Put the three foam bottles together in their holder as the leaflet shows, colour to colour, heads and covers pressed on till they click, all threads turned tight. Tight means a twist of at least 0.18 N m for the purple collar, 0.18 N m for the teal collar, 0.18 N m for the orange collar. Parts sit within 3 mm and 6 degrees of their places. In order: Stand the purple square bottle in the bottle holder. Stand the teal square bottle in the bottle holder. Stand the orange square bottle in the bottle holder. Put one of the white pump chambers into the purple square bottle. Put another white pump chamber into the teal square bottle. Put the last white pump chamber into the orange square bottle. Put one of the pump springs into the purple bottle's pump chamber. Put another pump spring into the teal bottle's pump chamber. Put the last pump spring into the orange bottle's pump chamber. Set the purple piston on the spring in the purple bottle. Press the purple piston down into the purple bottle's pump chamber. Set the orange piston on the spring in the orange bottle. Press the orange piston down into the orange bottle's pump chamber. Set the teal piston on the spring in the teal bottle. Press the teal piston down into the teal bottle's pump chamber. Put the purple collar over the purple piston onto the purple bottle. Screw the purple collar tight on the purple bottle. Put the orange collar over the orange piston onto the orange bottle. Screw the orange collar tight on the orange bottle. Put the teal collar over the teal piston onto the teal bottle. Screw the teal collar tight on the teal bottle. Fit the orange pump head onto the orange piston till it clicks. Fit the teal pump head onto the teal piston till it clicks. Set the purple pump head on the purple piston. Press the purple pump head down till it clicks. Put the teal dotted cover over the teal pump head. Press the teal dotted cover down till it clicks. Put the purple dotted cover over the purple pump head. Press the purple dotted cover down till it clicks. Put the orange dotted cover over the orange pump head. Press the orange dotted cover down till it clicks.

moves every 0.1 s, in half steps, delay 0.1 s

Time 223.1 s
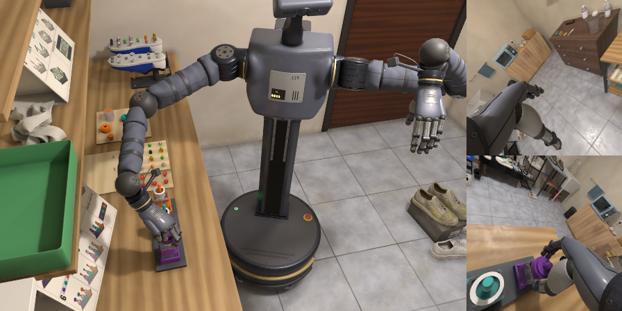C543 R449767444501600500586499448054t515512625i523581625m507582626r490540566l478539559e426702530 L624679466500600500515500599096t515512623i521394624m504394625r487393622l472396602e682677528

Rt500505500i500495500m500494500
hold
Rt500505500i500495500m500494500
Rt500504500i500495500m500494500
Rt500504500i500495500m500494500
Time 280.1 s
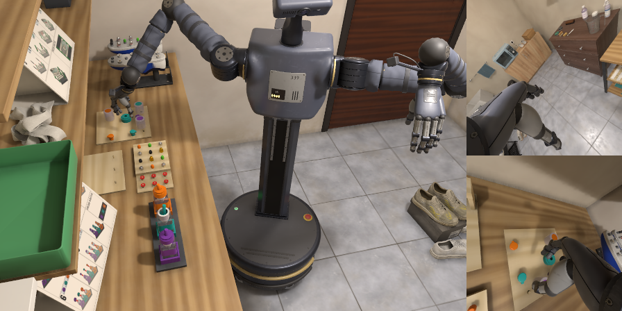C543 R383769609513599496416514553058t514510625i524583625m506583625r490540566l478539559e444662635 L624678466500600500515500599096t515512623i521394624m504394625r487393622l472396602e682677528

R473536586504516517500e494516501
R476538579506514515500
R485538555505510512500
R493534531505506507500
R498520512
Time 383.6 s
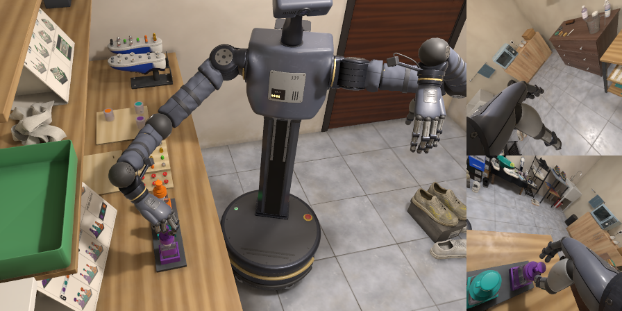C543 R449755444503600498589496455035t515522624i524572625m506572625r490540566l478540559e436723527 L624678466500600500515500599096t515512623i521394624m504394625r487393622l472396602e682677528

Rt500503500i500496500m500495500
Rt500503500i500496500m500495500
Rt500503500i500495500m500495500
Rt500503500i500495500m500495500
Rt500504500i500495500m500495500
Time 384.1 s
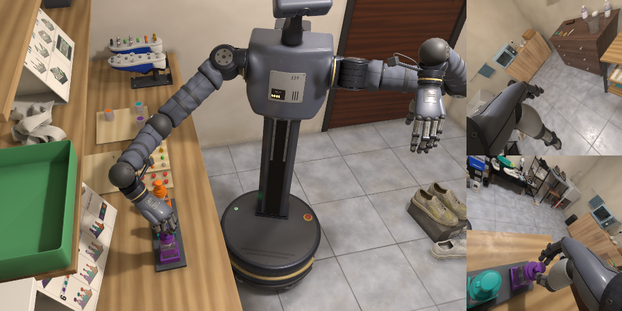C543 R449755444503600498589496455022t515527624i524565625m506563625r490540566l478540559e436723527 L624679466500600500515500599096t515512623i521394624m504394625r487393622l472396602e682677528

Rt500499500i500495500m500497500
Rt500501500i499500500
Rt500509498i499497499m500496498r500500499
Rt501518495i499495497m500493496r500500497l501500498
Rt502521493i499491497m500491495
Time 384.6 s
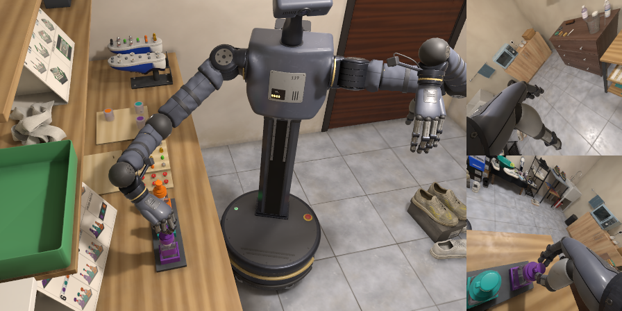C543 R449755444503600498589496455018t515527624i524561625m506560626r490540566l478540559e436723527 L624679466500600500515500599096t515512623i521394624m504394625r487393622l472396602e682677528

Rr500500497l501501497
R500500500500502500500i498490497m499490496r500500497
R500500500500512500500m499489496l501501498
R500500500501522498500r500500497l500500498
R500500500501516498500
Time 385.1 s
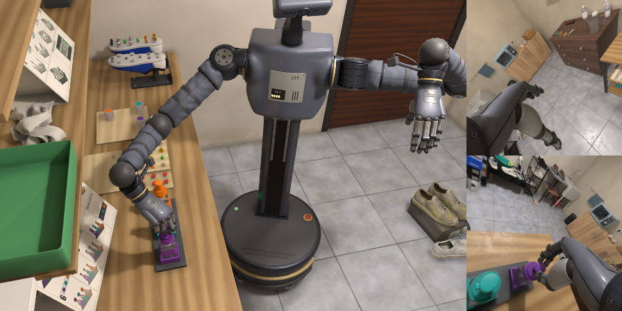C543 R449755443503600498587496452015t515530624i524561625m506560625r490540561l479541555e436724528 L624679466500600500515500599096t515512623i521394624m504394625r487393622l472396602e682677528

R500500500500506500500t501519494r500501497l500500498
R500500500
Rr500501498l500501498
Rt501514496i499493498m500492497
Rt500505499i499498499m500497499r500500501l501500500
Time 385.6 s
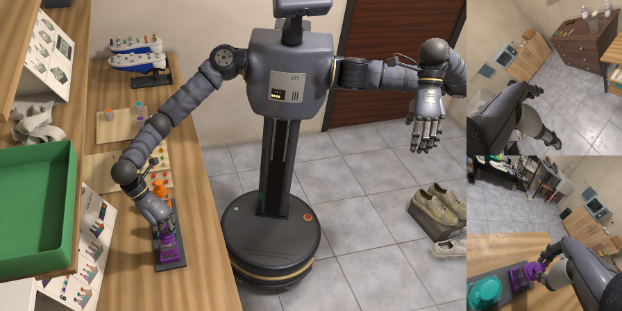C543 R449755443504600498584496445015t515530624i524560625m506560626r490541557l478541552e435725530 L624679466500600500515500599096t515512623i521394624m504394625r487393622l472396602e682677528

Rt500499500i500501500m500501500l500499501
Rt500498500i500502500m500502500
R500500500t500497500i500503500m500503500
Rt500496500i500504500m500504500
Rt500492500i500509500m500511499r500500502l500500502
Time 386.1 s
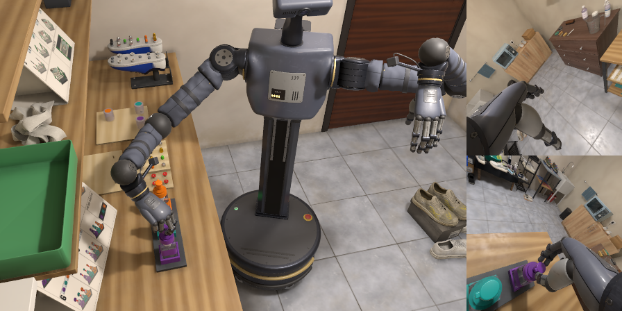C543 R449755444504600498584496445021t515526624i524563625m506563626r490541559l478540553e435725530 L624679466500600500515500599096t515512623i521394624m504394625r487393622l472396602e682677528

Rt500495500i500508500
Rm500506500l501498503
Rr500500502l501498503
Rl501499503
Rr500500502
R500498500r500500502l500500502
R500486500r500500502
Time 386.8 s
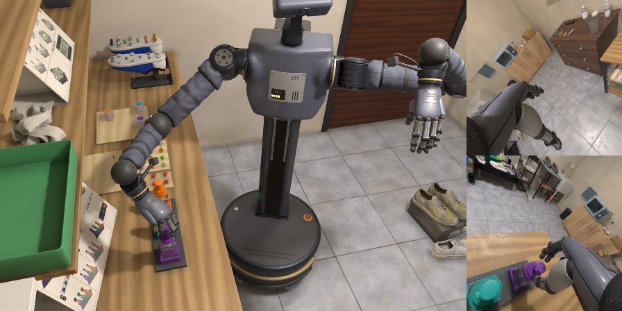C543 R449755444504600498584496445036t515521624i524572625m506572626r490541562l479539558e435725530 L624679466500600500515500599096t515512623i521394624m504394625r487393622l472396602e682677528

R499472502r500500502
R492474506r500500502
R483484512
R477492515
R477496515
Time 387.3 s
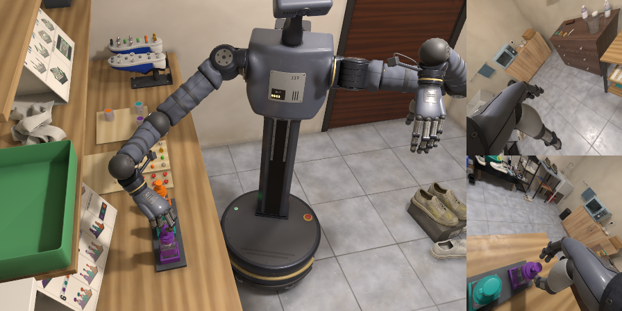C543 R447750445503600498584496445036t515521624i524572625m506572626r490541565l478538559e434723531 L624679466500600500515500599096t515512623i521394624m504394625r487393622l472396602e682677528

R485498509
R495498503
hold
hold
R498486512500504500500t500496500i500505500m500505499
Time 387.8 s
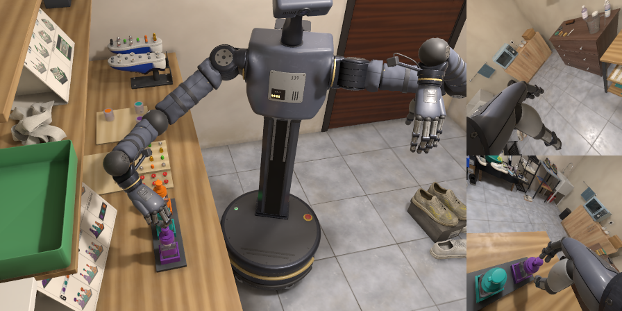C543 R444749447504600498584496445036t515521624i524572625m506572626r490541566l478538559e433723532 L624679466500600500515500599096t515512623i521394624m504394625r487393622l472396602e682677528

R493472528500506500500t500490500i500510500m500510499
R483470556500512500500m500509500
R475476581500520500500t500494500e452496593
R474482595500524500500
R473490599501524498500
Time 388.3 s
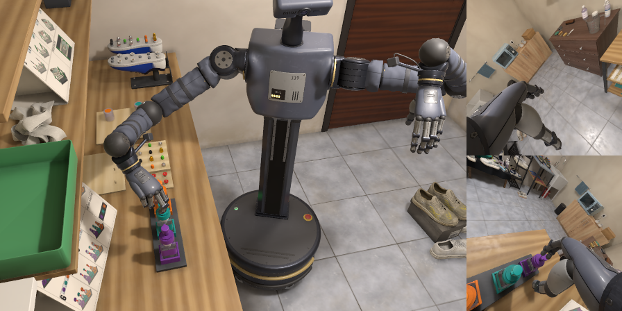C543 R440743461503600498576496436055t515511624i524582625m506582625r490541566l478538559e426722545 L624679466500600500515500599096t515512623i521394624m504394625r487393622l472396602e682676528

R473496592501522498500
R477498582500520500500e475472606
R480500577500518500500e488482596
R483502574503516500500e501498584
R481504573503516500500
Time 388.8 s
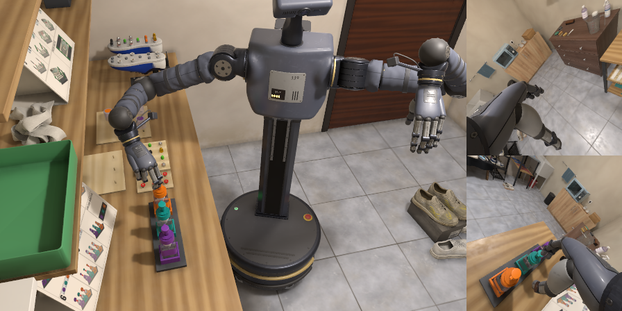C543 R434742484502600497562496422056t515511624i524582625m506582625r490541566l478538559e417717576 L624679466500600500515500599096t515512623i521394624m504394625r487393622l472396602e682677528

R476506579501520498500
R472508594503522500500
R470508602503524500500
R470508602502526501500
R470510602503526500500
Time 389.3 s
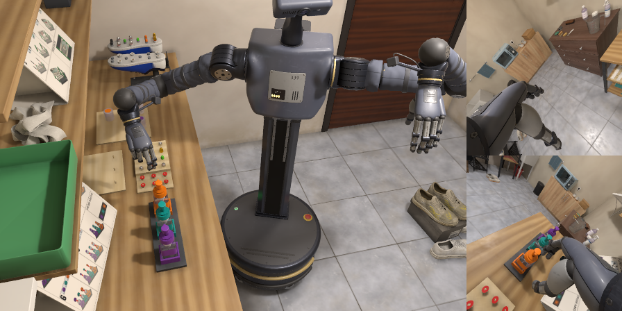C543 R427743508502600496545496411056t515511624i524582625m506582625r490541566l478538559e427728597 L624679466500600500515500599096t515512623i521394624m504394625r487393622l472396602e682676528

R470512602503524500500
R471514601503524500500
R471514601503524500500
R471514601503524500500
R471516601503524500500
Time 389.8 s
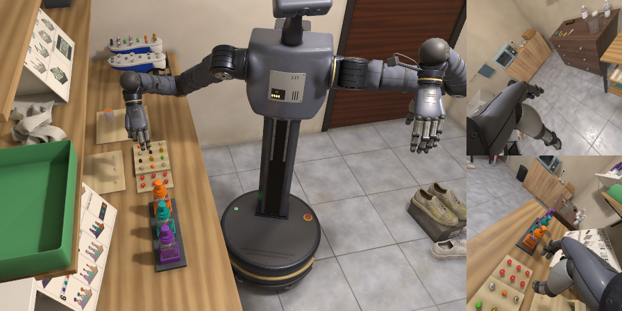C543 R419745536501600496523496403056t515511624i524582625m506582625r490541566l478538559e445738615 L624679466500600500515500599096t515512623i521394624m504394625r487393622l472396602e682676528

R473518602501524498500
R473518602501524498500
R473516599503524500500
R473516599503524500500
R473516599501524498500
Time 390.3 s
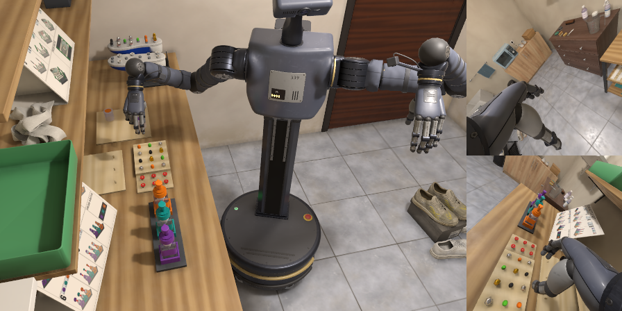C543 R412749564500600497500497400056t515511624i524582625m506582625r490541566l478538559e463741627 L624679466500600500515500599096t515512623i521394624m504394625r487393622l472396602e682676528

R473516599500524500500
R473518599502524501500
R471520598502524501500
R472520596503524500500
R472518596501524498500
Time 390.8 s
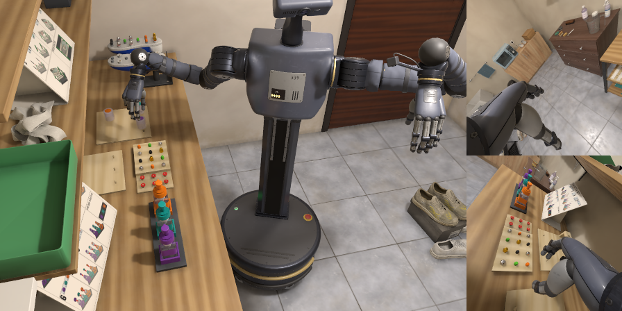C543 R404754591499600497477497403056t515511624i524582625m506582625r490541566l478538559e475740633 L624679466500600500515500599096t515512623i521394624m504394625r487393622l472396602e682676528

R471520598500524500500
R471522598502524501500e507502501
R474524598502524501500e501504498
R474524595502522501500
R474528595503522500500
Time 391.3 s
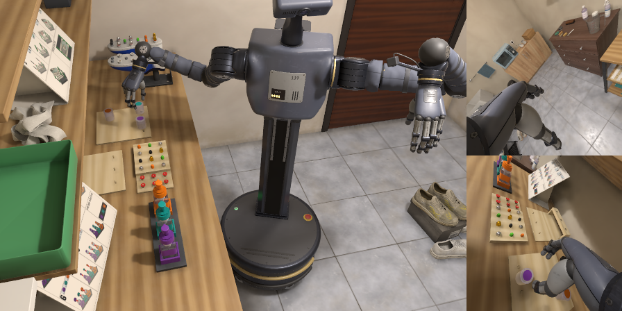C543 R397760619499600497455497411056t515511624i524582625m506582625r490541566l478538559e478739635 L624679466500600500515500599096t515512623i521394624m504394625r487393622l472396602e682677528

R473530592501524498500
R476536589502522501500
R477542582502520501500
R482540560502514501500
R489536532502508501500
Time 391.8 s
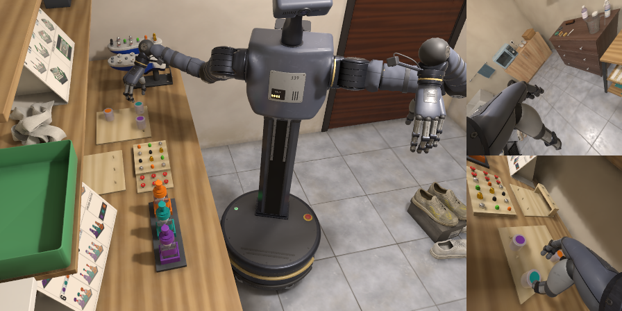C543 R391770643499600497438497421056t515511624i524582625m506582625r490541566l478538559e476735638 L624678466500600500515500599096t515512623i521394624m504394625r487393622l472396602e682677528

R494524513502504501500
hold
hold
hold
hold
R501512498
